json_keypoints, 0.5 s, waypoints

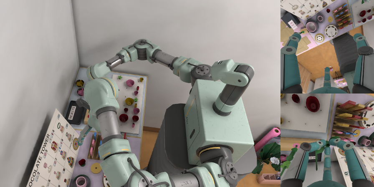R 497 -237 181, -14 21 -97, 40 90 14, 12, tips 0 -13 147, 13 7 147, -12 8 146. L 446 99 519, 0 0 -100, 0 -100 0, 142, tips 0 82 147, 71 -41 147, -71 -41 147. Base. Camera 381 515 1291, -6 -62 -78, -99 -4 11
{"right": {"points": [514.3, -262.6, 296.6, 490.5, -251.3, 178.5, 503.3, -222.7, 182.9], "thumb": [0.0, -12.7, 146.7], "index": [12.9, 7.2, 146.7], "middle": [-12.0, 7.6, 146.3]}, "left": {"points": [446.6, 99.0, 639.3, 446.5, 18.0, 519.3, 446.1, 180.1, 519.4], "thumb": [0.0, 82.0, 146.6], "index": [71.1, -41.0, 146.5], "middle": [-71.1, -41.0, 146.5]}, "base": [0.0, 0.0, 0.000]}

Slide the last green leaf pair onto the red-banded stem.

{"right": {"points": [604.7, -287.6, 355.2, 575.5, -276.2, 238.9, 576.6, -256.5, 242.3], "thumb": [0.0, -9.5, 144.6], "index": [7.8, 5.2, 144.7], "middle": [-9.0, 4.6, 144.3]}, "left": {"points": [446.8, 99.6, 639.3, 446.7, 18.7, 519.2, 446.3, 180.8, 519.4]}, "base": [0.0, 0.1, 0.000]}
